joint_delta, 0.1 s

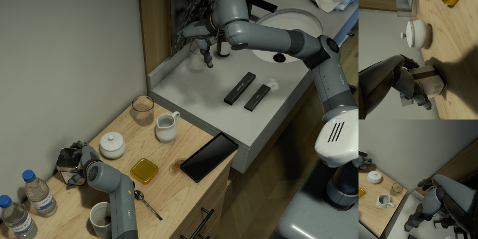R joints 78 70 -38 110 76 -97 53, 585 -199 360, 0 0 -100, 100 0 0, 96, tips 17 -13 122, 29 106 124, 6 107 125, -18 107 121. L joints 52 51 -59 88 26 -36 -8, 765 193 63, 67 38 -64, -50 87 -1, 95, tips 17 9 123, 29 -102 125, 6 -103 125, -18 -102 121. Torso joints 574. Camera 89 539 1154, 37 -50 -78, -80 -60 0

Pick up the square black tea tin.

L500501500501500500500498t500498501i500503501m500502500r500503500
